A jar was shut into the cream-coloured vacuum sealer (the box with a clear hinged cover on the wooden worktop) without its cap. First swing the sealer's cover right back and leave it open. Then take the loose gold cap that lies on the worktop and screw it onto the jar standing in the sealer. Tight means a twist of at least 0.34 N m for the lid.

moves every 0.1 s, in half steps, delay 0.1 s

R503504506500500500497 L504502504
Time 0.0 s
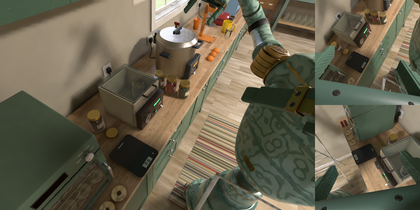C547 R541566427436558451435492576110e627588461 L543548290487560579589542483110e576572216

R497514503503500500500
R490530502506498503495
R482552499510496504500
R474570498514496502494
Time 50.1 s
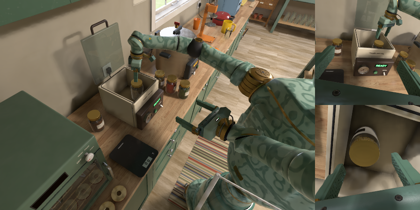C547 R475656448493600500492500400081e554608446 L530619351432521571572500569110e572559263

R526468478497480533500
R525470479497480530500
R523470481495480528504
R522474482495482526500
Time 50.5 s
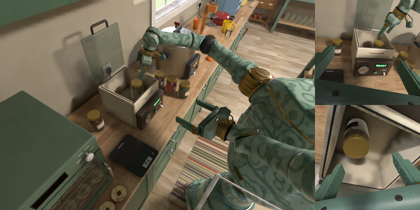C547 R482646443468595496509499400085e571609457 L530619351432521571572500569110e572559263

R521478487496486521500
R514484491498488517500
R508490494498492511500
R506496497
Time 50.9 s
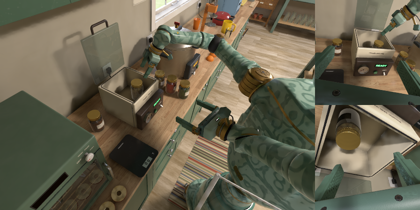C547 R486641439453588491520500402089e581610461 L530619351432521571572500569110e572559263

R503502503499498501500
hold
R502504504
hold
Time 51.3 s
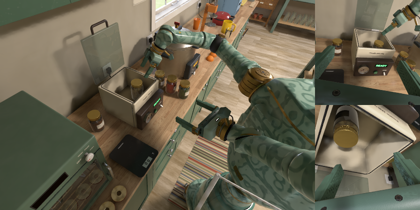C547 R486640438451587489522500402089e583610461 L530619351432521571572500569110e572559263

hold
R500504503
R499506504
hold
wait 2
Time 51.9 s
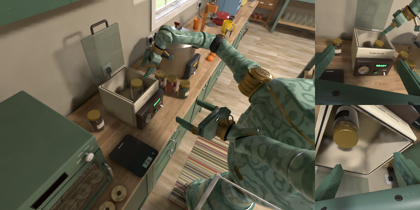C547 R486640438451587489522500402089e583610461 L530619351432521571572500569110e572559263

hold
hold
hold
hold
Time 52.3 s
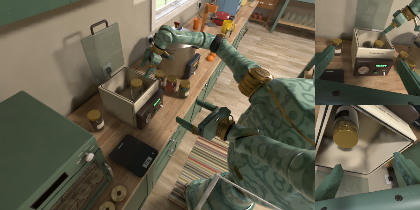C547 R486640438451587489522500402089e583610461 L530619351432521571572500569110e572559263

hold
hold
hold
hold
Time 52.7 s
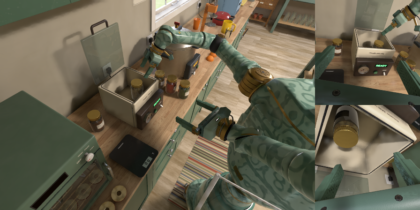C547 R486640438451587489522500402089e583610461 L530619351432521571572500569110e572559263

done
